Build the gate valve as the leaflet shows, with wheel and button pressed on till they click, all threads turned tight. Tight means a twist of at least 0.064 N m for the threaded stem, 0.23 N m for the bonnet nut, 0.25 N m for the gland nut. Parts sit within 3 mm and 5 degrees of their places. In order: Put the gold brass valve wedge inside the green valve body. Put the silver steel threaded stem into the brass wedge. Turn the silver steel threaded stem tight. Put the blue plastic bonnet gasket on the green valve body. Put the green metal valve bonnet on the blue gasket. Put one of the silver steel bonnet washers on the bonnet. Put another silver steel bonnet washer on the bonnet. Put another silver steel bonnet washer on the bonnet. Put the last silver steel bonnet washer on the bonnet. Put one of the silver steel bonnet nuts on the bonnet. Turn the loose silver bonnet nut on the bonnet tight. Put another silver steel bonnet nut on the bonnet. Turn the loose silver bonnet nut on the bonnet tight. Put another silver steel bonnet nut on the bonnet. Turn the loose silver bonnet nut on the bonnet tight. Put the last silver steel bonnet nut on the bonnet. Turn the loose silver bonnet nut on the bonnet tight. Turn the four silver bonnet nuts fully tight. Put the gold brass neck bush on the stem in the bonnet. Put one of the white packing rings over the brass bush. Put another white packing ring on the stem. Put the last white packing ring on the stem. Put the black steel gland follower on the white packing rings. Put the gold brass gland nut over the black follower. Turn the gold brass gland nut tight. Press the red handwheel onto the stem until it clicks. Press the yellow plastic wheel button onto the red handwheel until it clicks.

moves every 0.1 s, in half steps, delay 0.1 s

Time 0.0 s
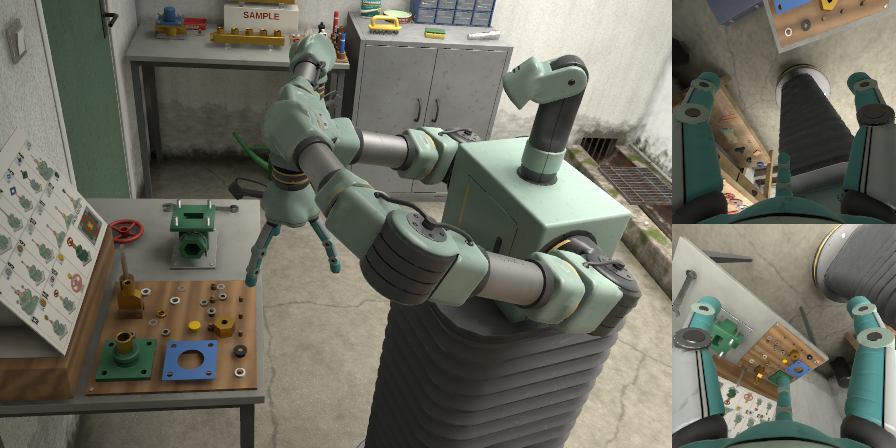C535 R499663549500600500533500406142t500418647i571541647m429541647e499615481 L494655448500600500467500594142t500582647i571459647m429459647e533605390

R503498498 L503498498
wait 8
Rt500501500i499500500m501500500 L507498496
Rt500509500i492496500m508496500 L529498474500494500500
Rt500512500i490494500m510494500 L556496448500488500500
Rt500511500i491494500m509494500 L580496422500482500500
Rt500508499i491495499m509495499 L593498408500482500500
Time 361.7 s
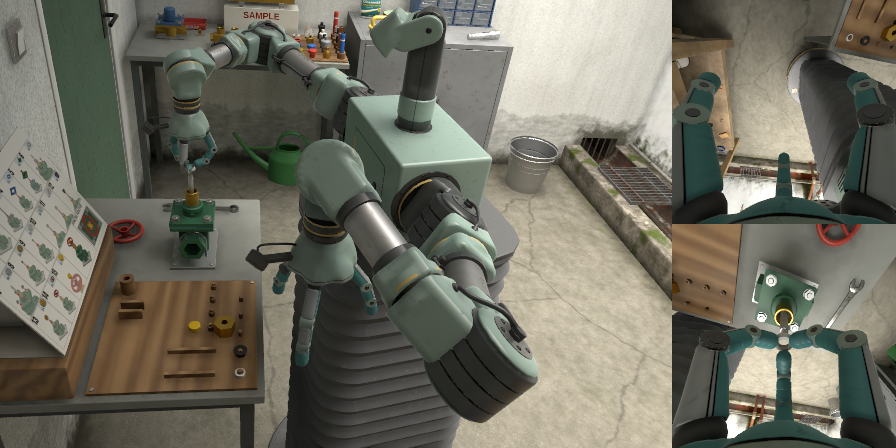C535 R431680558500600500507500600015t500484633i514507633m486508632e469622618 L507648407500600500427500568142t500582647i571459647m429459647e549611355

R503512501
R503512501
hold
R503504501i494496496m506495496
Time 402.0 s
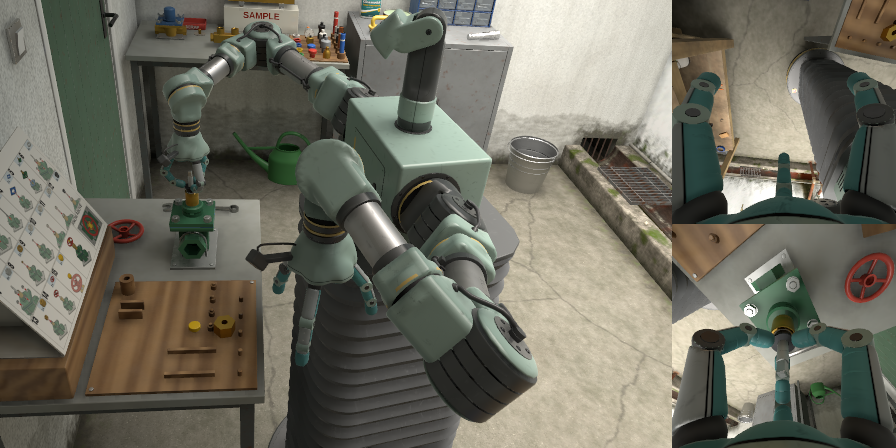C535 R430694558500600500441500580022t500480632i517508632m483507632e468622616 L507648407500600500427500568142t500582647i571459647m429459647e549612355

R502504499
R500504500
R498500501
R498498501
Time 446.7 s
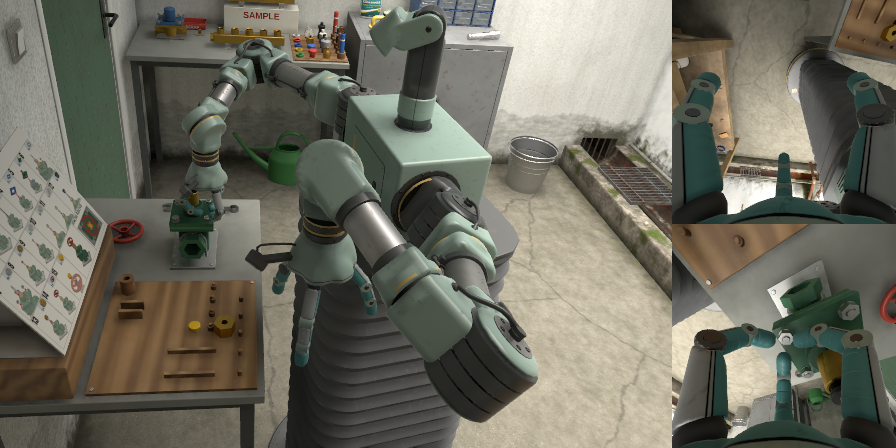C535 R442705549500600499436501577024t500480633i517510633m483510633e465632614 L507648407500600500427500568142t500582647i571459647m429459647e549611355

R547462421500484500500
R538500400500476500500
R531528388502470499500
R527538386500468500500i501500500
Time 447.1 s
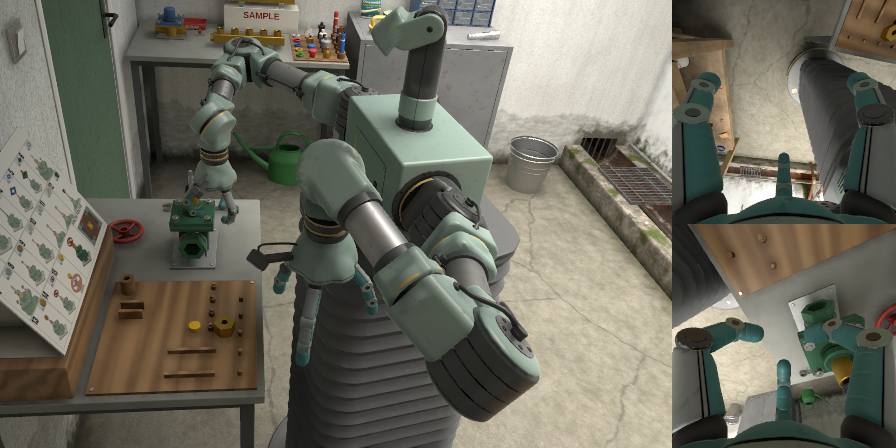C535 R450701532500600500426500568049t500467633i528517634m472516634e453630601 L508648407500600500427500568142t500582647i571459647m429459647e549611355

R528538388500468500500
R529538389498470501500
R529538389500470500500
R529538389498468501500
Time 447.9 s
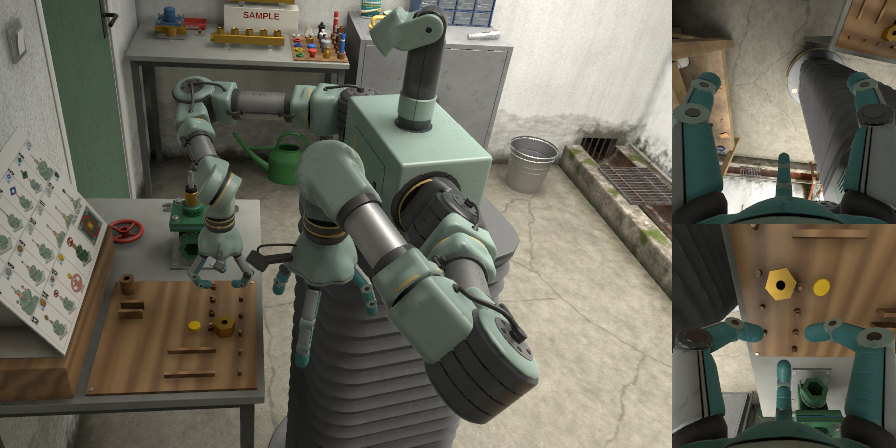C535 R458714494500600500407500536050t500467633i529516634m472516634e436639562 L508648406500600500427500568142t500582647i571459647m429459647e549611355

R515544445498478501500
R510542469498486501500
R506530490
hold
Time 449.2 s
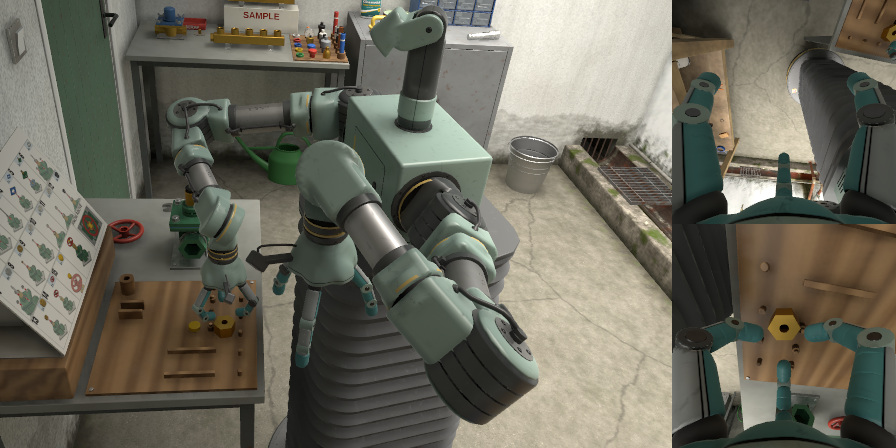C535 R461724485500600500403500524050t500467633i529516634m472516634e436646547 L508648406500600500427500568142t500582647i571459647m429459647e549611355

R500516504
R500532504
R500548504
R500548504
R500540504
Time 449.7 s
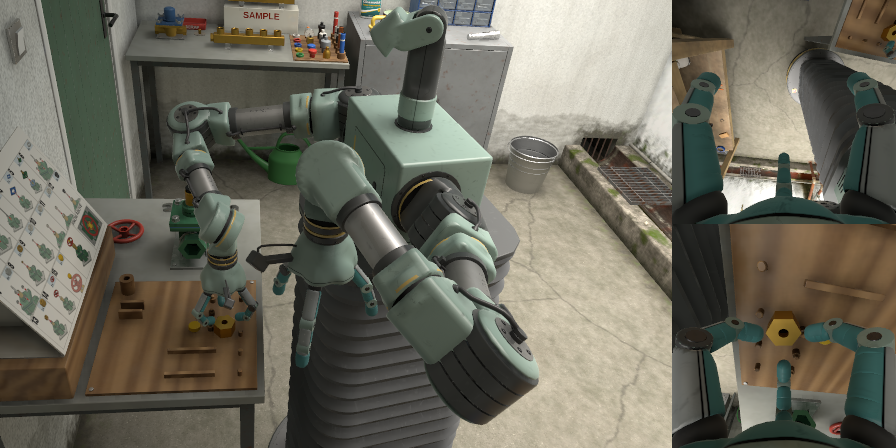C535 R461730485500600500403500524050t500467633i529516634m472516634e437650547 L508648406500600500427500568142t500582647i571459647m429459647e549611355

R502526503
R502514503
hold
R501500502
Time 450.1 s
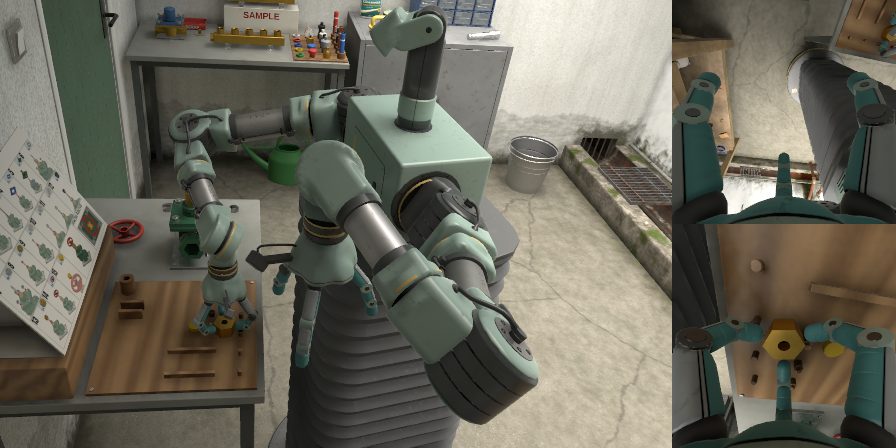C535 R461734485500600500403500524050t500467633i529516634m472516634e437653547 L508648406500600500427500568142t500582647i571459647m429459647e549611355

Rt500504499i496498499m503498499
Rt500505499m504498499
Ri496498499
Ri495497500m505498500
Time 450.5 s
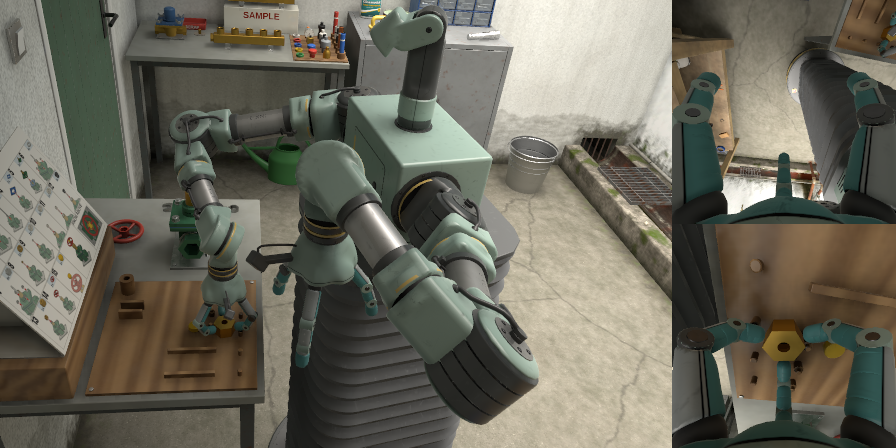C535 R461735485500600500403500524045t500470633i526515633m474515633e437653547 L508648406500600500427500568142t500582647i571459647m429459647e549611355

Ri495497500m505497500
Rt500503500m505497500
Rt500506500i499500499m505497499
Rt500503499i496498498m504498498
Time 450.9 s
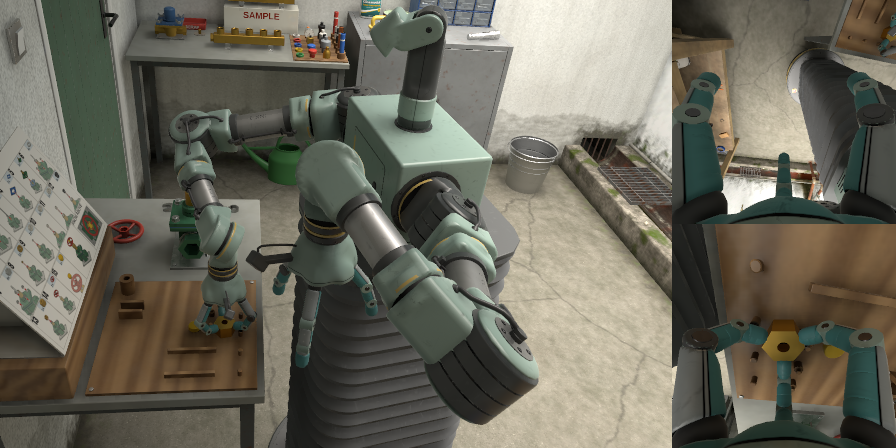C535 R461735485500600500403500524037t500472633i522513633m478513634e437653547 L508648406500600500427500568142t500582647i571459647m429459647e549611355

Rt500507496i489494493m511494493
Rt500511493i482490488m516490488
Rt500509495i486492492m513492492
R501492502t500510495i486492492m514492491
R501482502i485492491
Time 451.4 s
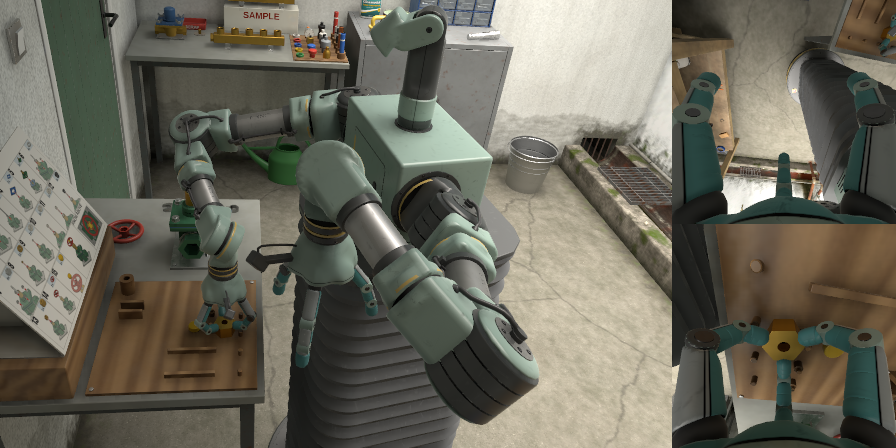C535 R461735485500600500403500524034t500474632i522513632m479512633e437653547 L508648406500600500427500568142t500582647i571459647m429459647e549611355

R501464502t500511494i484491490m515492490
R502450503m516491490
R502456503m516491489
Rt500512493i482489488m518490488
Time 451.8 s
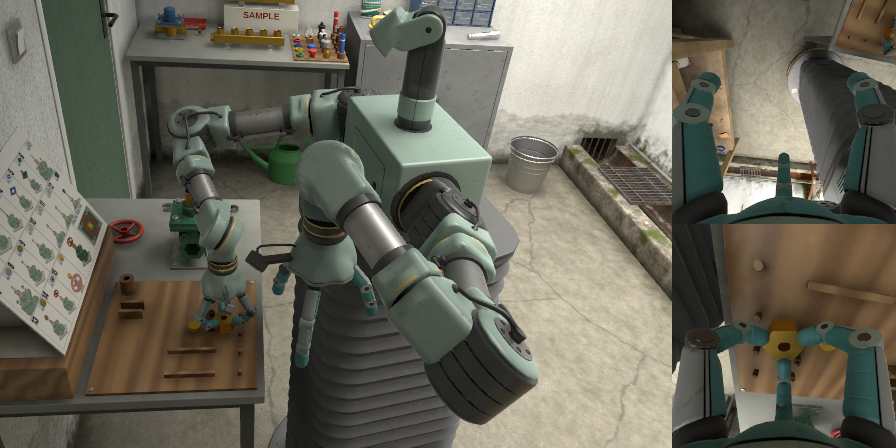C535 R461729485500600500403500524034t500474632i522513633m479512633e436648548 L507648406500600500427500568142t500582647i571459647m429459647e549611355

Rm518490487
hold
hold
R491478526500494500500
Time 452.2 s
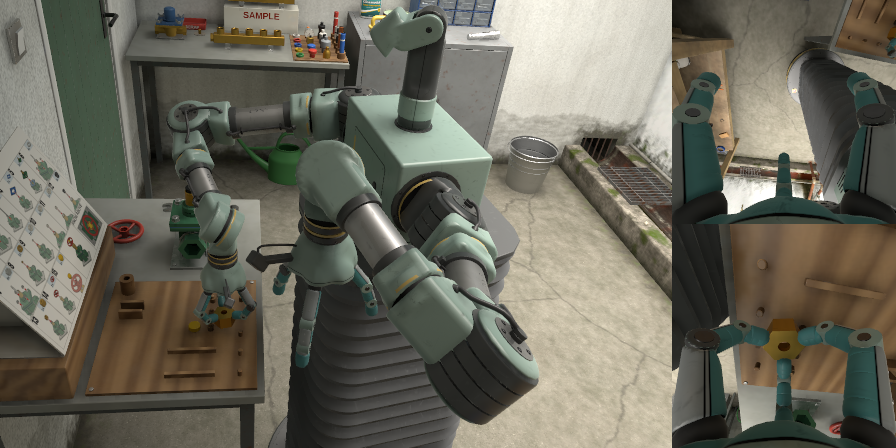C535 R460727485500600500403500524034t500474632i522513633m479512633e436648548 L508648406500600500427500568142t500582647i571459647m429459647e549611355

R483456551500488500500
R470434577500484500500
R467426588499484498500
R464422591500484500500
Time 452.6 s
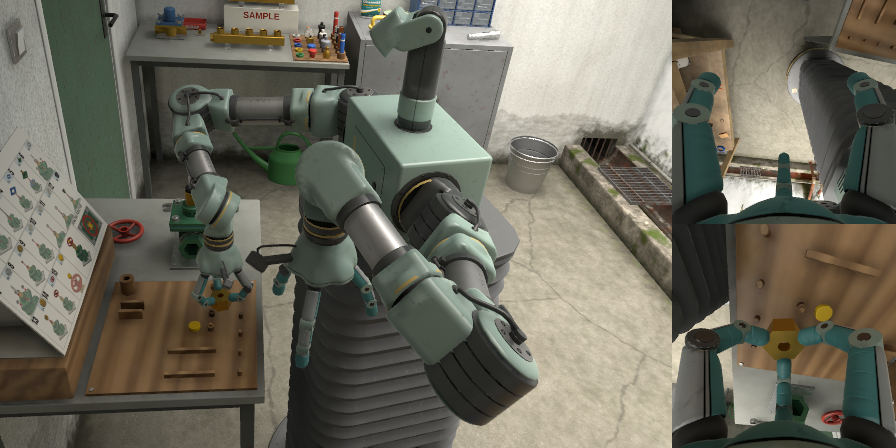C535 R457720494500600500401500517034t500474632i522512633m479512633e436642556 L508648406500600500427500568142t500582647i571459647m429459647e549611355

R464422591500482500500
R464422591500482500500
R463422592500482500500
R465422593500484500500
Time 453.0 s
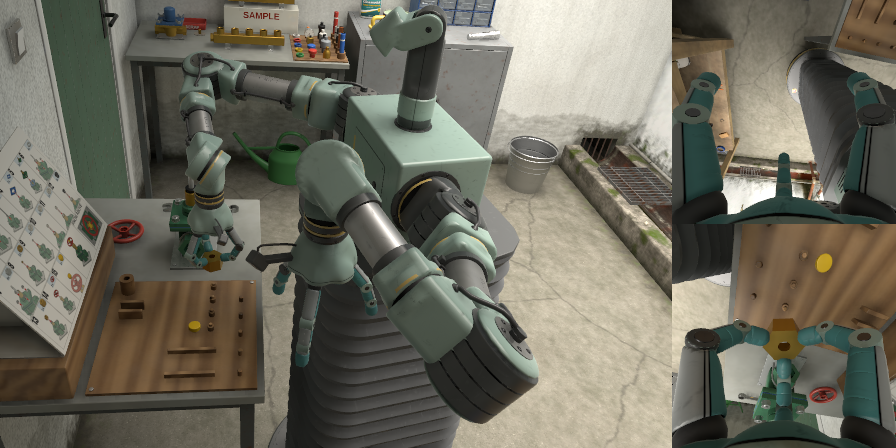C535 R449704512500600499400500505034t500474632i522512633m479512633e441626580 L508648406500600500427500568142t500582647i571459647m429459647e549611355

R465422593502484499500
R465422593502484499500
R463422592502484499500
R463422592500482500500i481490487m519491487
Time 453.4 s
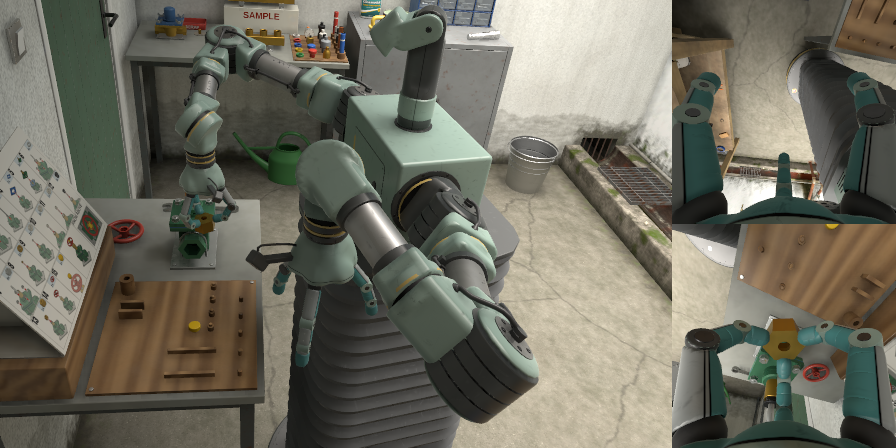C535 R443692527501600500400501496034t500474632i522512633m479512633e449619593 L508648406500600500427500568142t500582647i571459647m429459647e549611355

R464424594500482500500
R464428594501482502500
R464432594501484502500
R466444590503484501500
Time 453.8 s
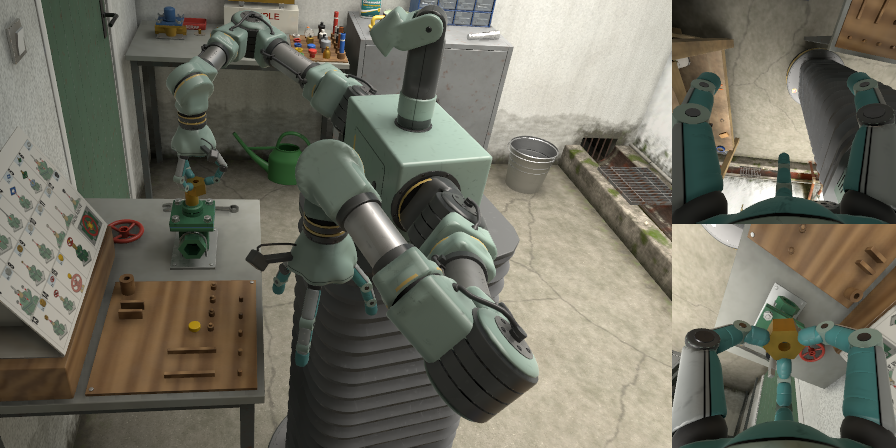C535 R435678546500600499401500484034t500474632i522513633m479513633e463613611 L507648407500600500427500568142t500582647i571459647m429459647e549611355

R468458582502484499500
R475488562502486499500
R483512539
R495518519
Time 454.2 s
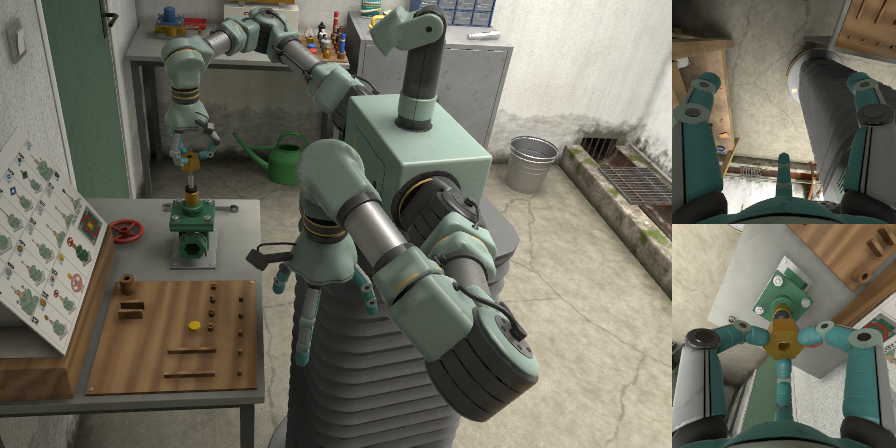C535 R430675558501600499403501476034t500474632i522513633m479513633e469614616 L507648407500600500427500568142t500582647i571459647m429459647e549611355

hold
R503500501501500502500
hold
hold
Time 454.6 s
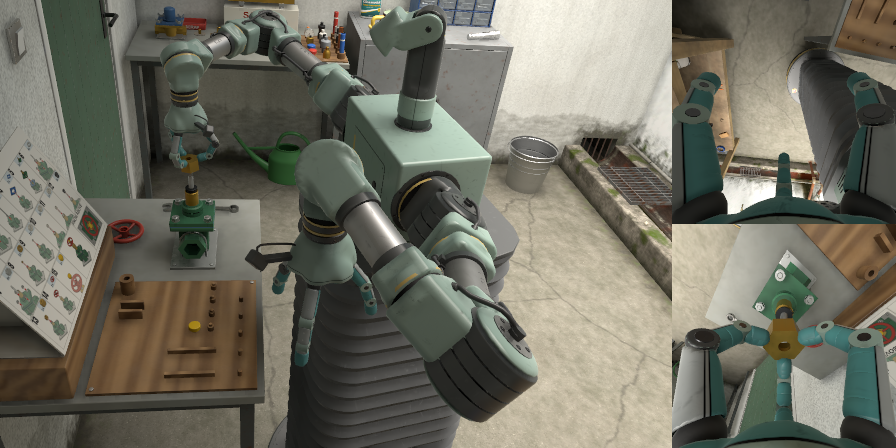C535 R430676559501600500403500476034t500474632i522513633m479513633e470615617 L507648407500600500427500568142t500582647i571459647m429459647e549611355

hold
hold
R502496499
R502496496
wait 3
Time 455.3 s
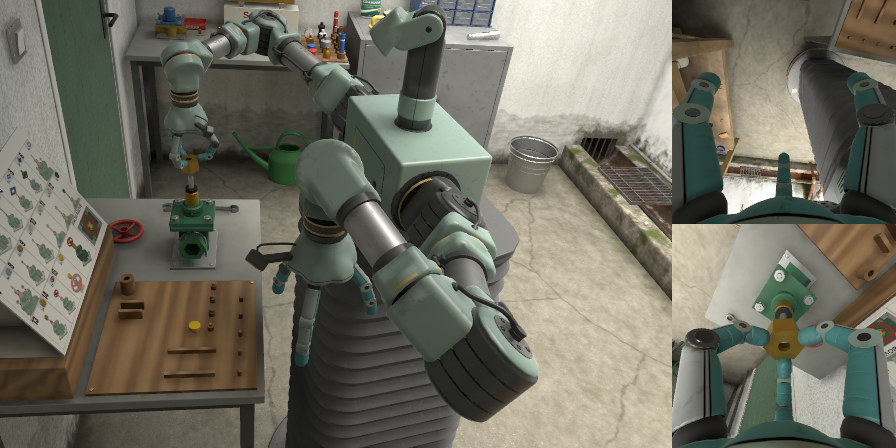C535 R430676558500600500403500476034t500474632i522513633m479513633e469615617 L507648407500600500427500568142t500582647i571459647m429459647e549611355

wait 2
R503498501
R503502501
R503506501i480491487m519492487
R503510501
R503510501
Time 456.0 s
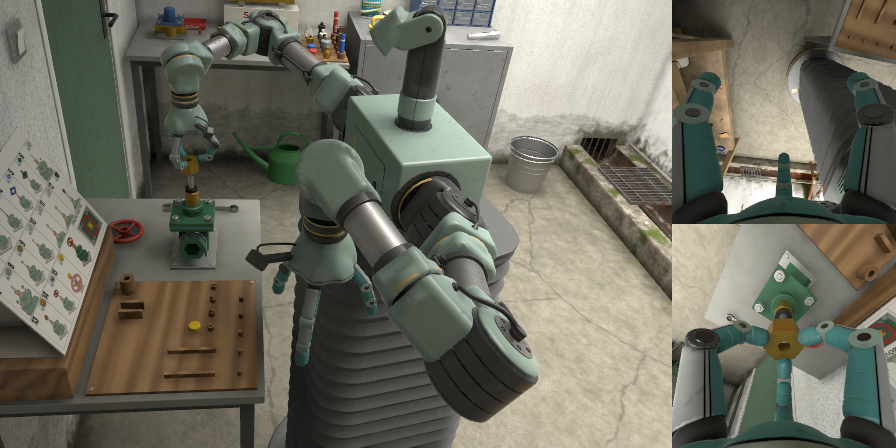C535 R430677558500600500403500476034t500475632i522513633m479513633e469615617 L507648407500600500427500568142t500582647i571459647m429459647e549611355

R503510501
R503510501
R503510501
R502510499
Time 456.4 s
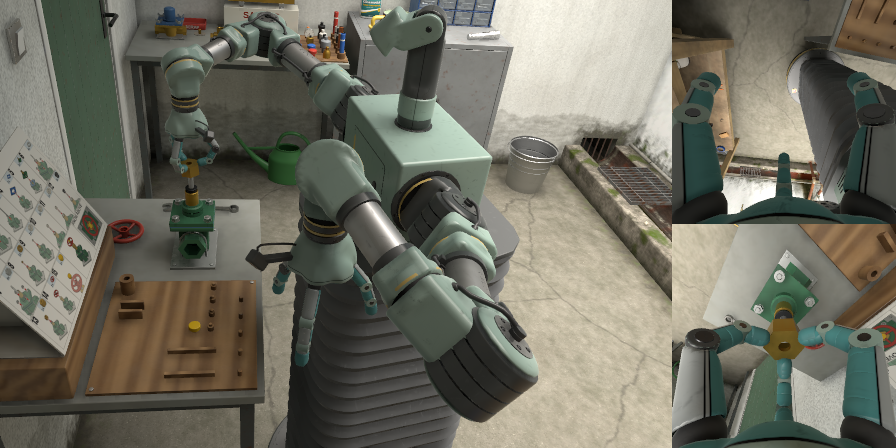C535 R430680559500600500403500476034t500475632i522513633m479513633e469616617 L507648407500600500427500568142t500582647i571459647m429459647e549611355

R502510499
R502510499
R503510501
R503510501
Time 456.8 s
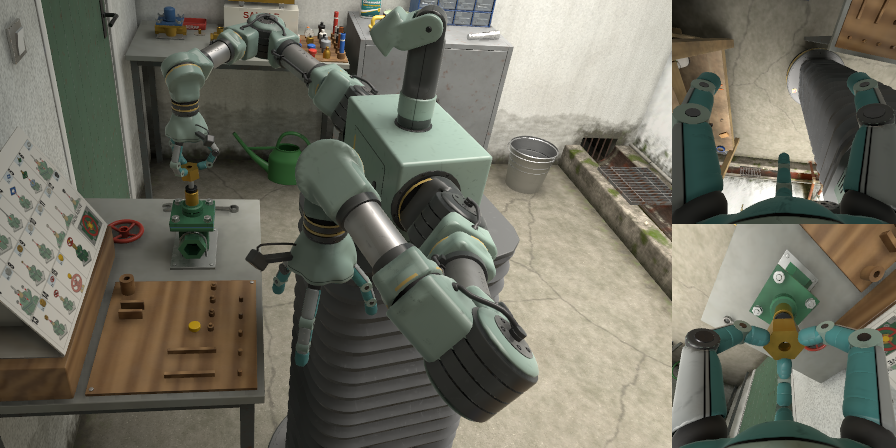C535 R430682558500600500403500476034t500475632i522513633m479513633e469617617 L507648407500600500427500568142t500582647i571459647m429459647e549611355

R503510501
R503510501
R503510501
R503510501
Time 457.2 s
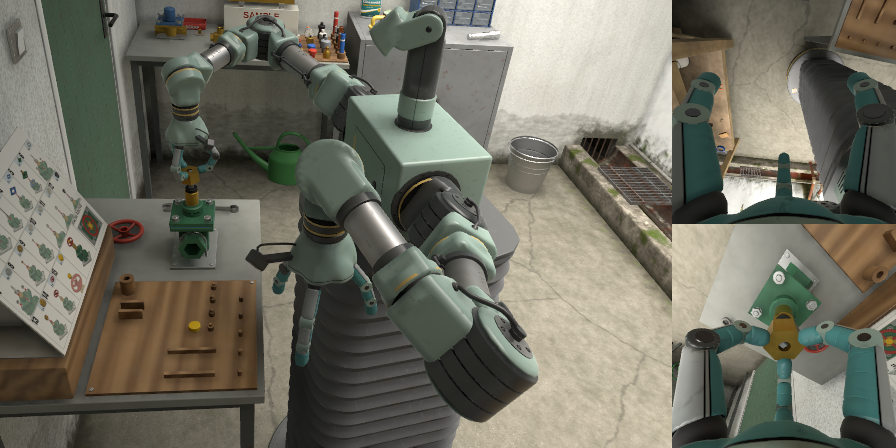C535 R430685559500600500403500476034t500475632i522513633m479513633e469618617 L507648407500600500427500568142t500582647i571459647m429459647e549611355

R502510499
R502510499
hold
R503496501
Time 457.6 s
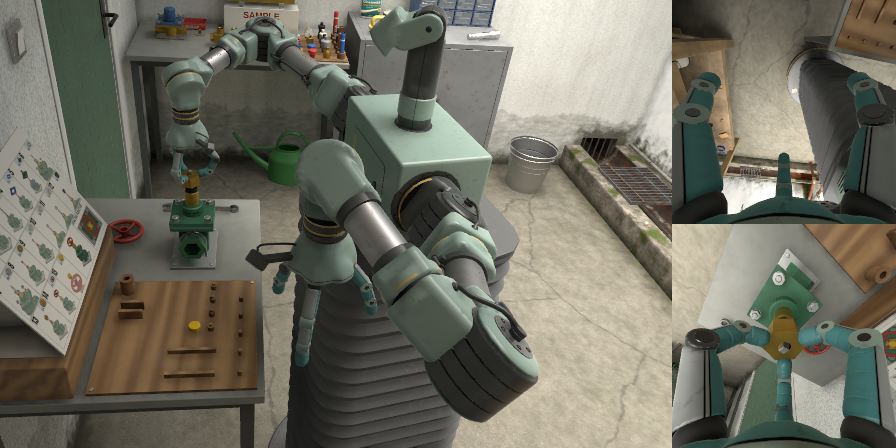C535 R430687558500600500403500476034t500475631i522513633m479513633e469619617 L508648407500600500427500568142t500582647i571459647m429459647e549611355

hold
hold
hold
hold
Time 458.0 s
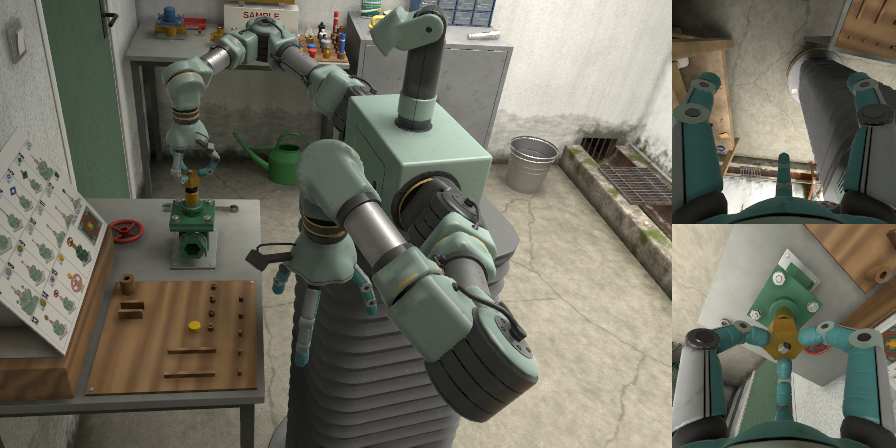C535 R430687559501600500403501476034t500475632i522513633m479513633e469619617 L507648407500600500427500568142t500582647i571459647m429459647e549611355

hold
R502494499
R502490499
R502486499
R503484501
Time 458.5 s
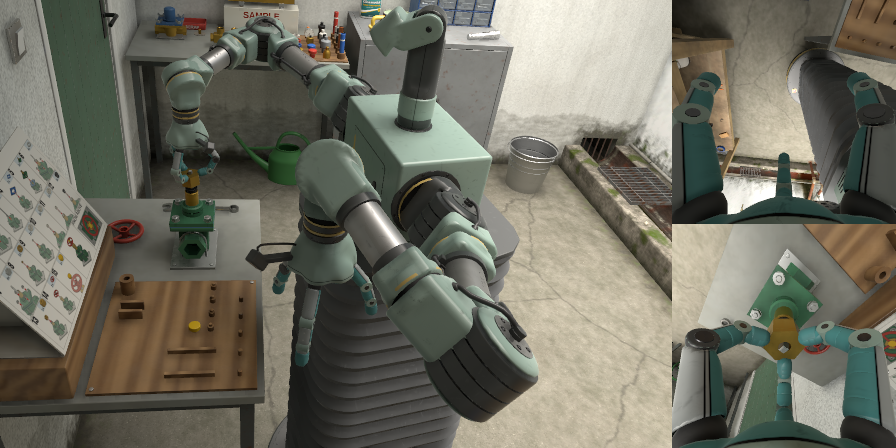C535 R430686558500600500403500476034t500475632i522513633m479513633e469619617 L507648407500600500427500568142t500582647i571459647m429459647e549611355

hold
hold
Rt500511495i479490486m520492487
hold
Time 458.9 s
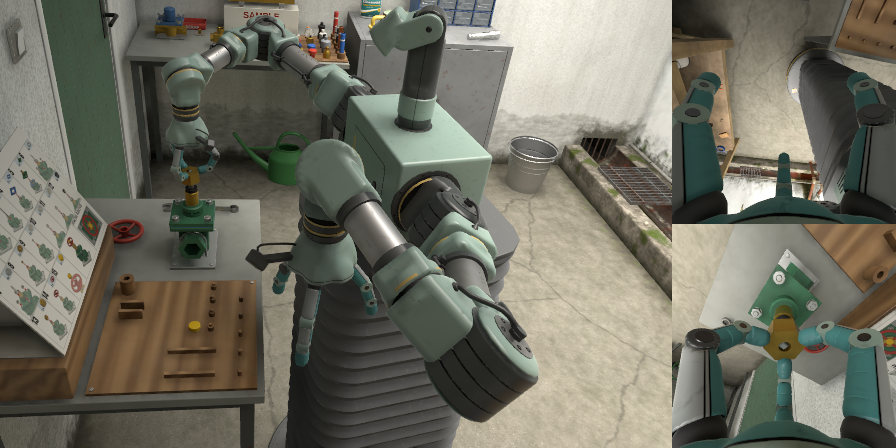C535 R430685559500600500403500476034t500475632i522513633m479513633e469618617 L507648407500600500427500568142t500582647i571459647m429459647e549611355

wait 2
R502498499
R502502499
R502506499
R503508501
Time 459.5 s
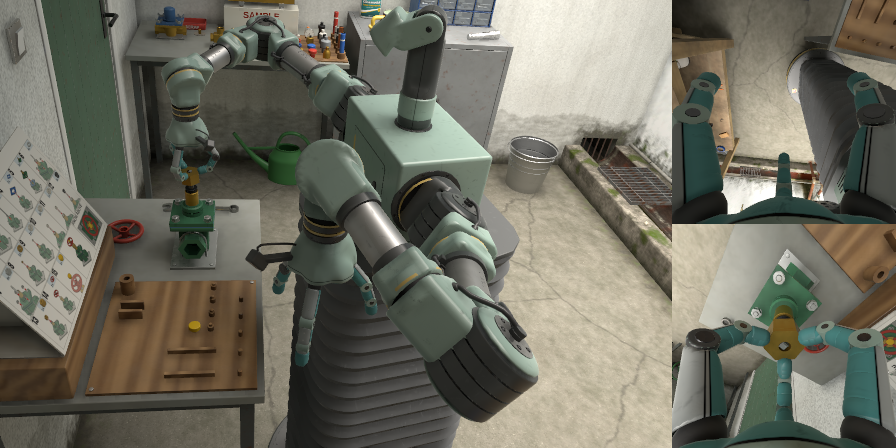C535 R430685558500600500403500476034t500475632i522513633m479513633e469618617 L507648407500600500427500568142t500582647i571459647m429459647e549611355

R503510501
R503510501
R503496501i480491486
R503496501
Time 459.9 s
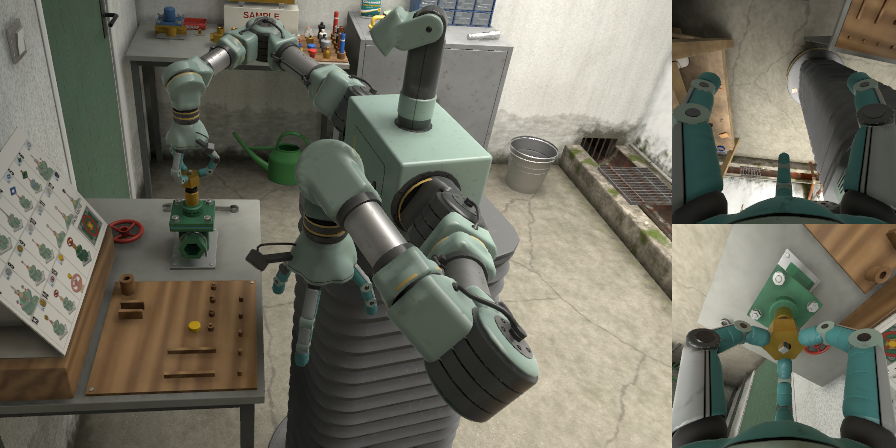C535 R430687558500600500403500476034t500475632i522513633m479513633e469619617 L508648407500600500427500568142t500582647i571459647m429459647e549611355

hold
hold
hold
hold
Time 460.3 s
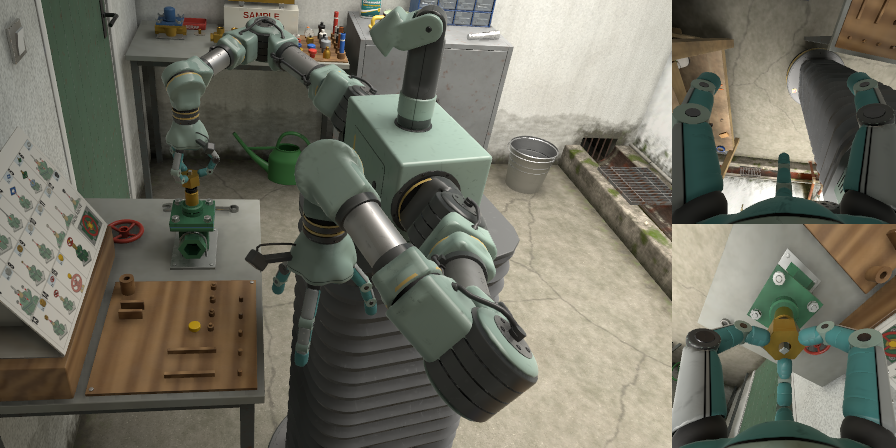C535 R430687559501600500403501476034t500475632i522513633m479513633e469619617 L507648407500600500427500568142t500582647i571459647m429459647e549611355

hold
R502492499
R502490499
R502486499
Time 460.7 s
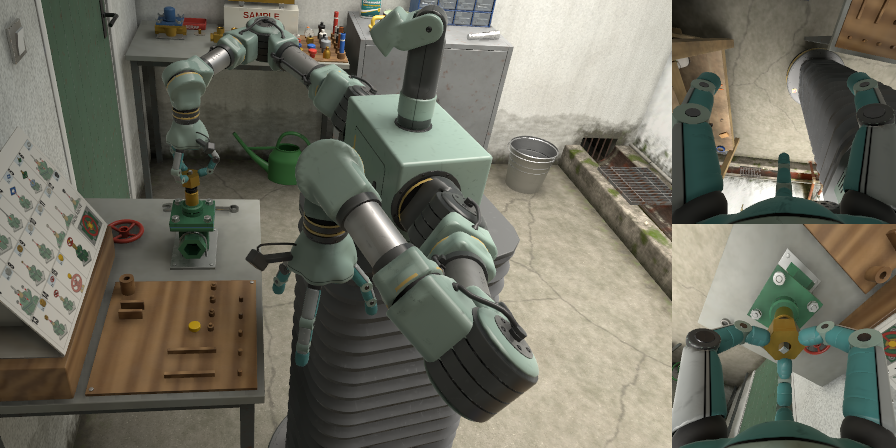C535 R430686559500600500403500476034t500475632i522513633m479513633e469619617 L507648407500600500427500568142t500582647i571459647m429459647e549611355

R503486501i479490486m520493487
R503488501
hold
hold
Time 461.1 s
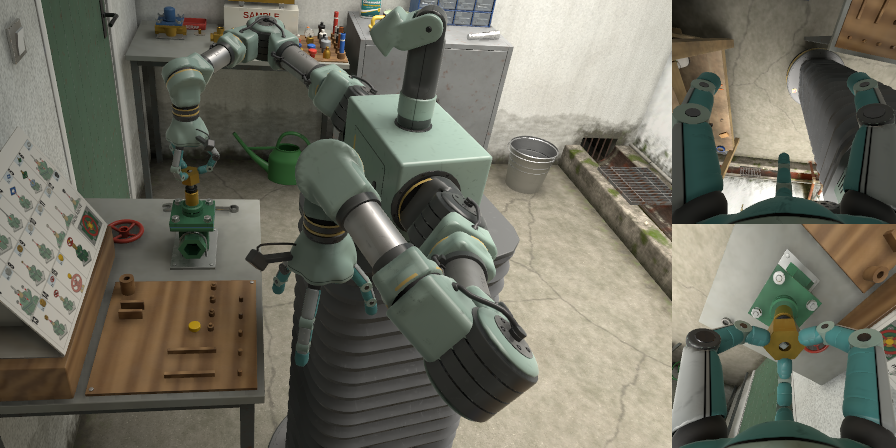C535 R430685559500600500403500476034t500475632i522513633m479513633e469618617 L507648407500600500427500568142t500582647i571459647m429459647e549611355

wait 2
R502498499
R502502499
R503506501
R503510501
R503510501
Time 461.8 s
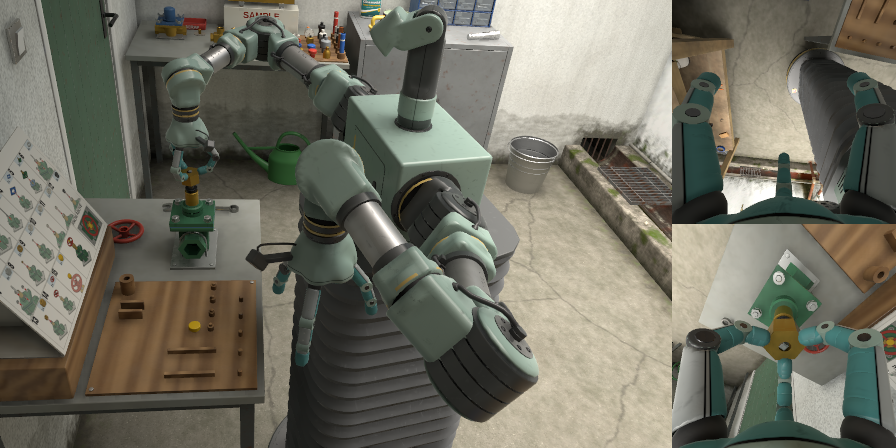C535 R430685558500600500403500476034t500475632i522513633m479513633e469619617 L507648407500600500427500568142t500582647i571459647m429459647e549611355

R502510499
R503496501t500510495i480491486
R503496501
hold
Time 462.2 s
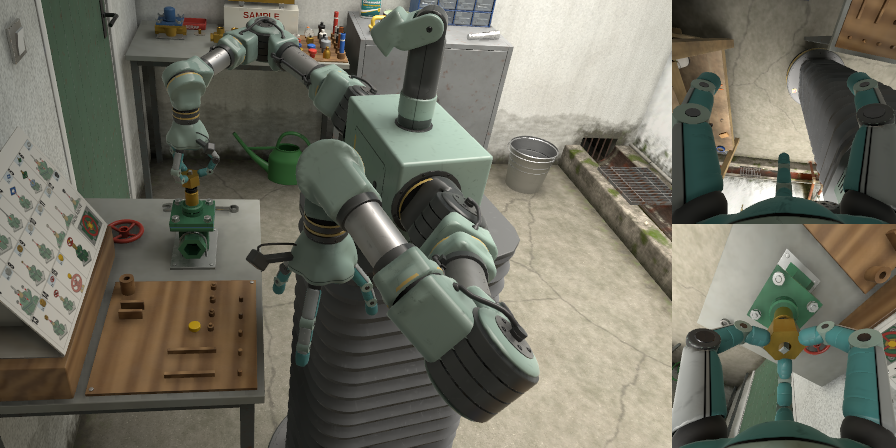C535 R430686559500600500403500476034t500475632i522513633m479513633e469619617 L508648407500600500427500568142t500582647i571459647m429459647e549611355

Ri479491485
hold
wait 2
R502498499
R502500499
